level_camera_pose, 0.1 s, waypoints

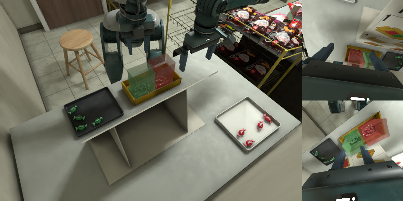R -43 439 553, 1 100 -1, 97 0 23, 47. L 164 444 497, 0 100 1, -85 1 -52, 110. Base. Camera 652, 1 81 59, 100 -1 0
R489610388501600499597500523047 L541611374500600501415501448110 B500500500

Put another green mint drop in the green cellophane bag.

R489600393500600499597500523083 L541611374501600500415501447110
